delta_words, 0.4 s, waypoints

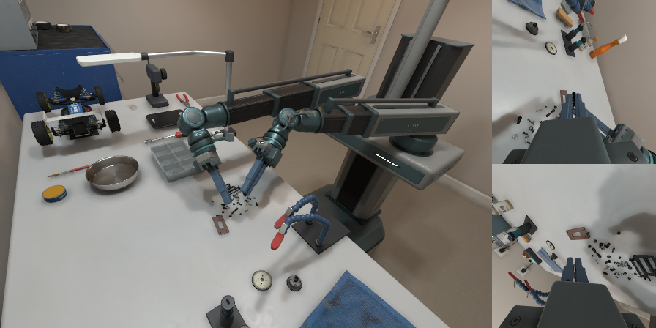R -11 471 451, 49 66 -57, 20 55 81, 4. L 38 432 455, -45 50 -74, -57 -80 -20, 4. Camera 1277, 5 61 79, 100 -9 0

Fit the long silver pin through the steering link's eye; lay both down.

R right 0 close 4 L left 2 down 4 near 2 tipaway 1 tipright 1 close 4
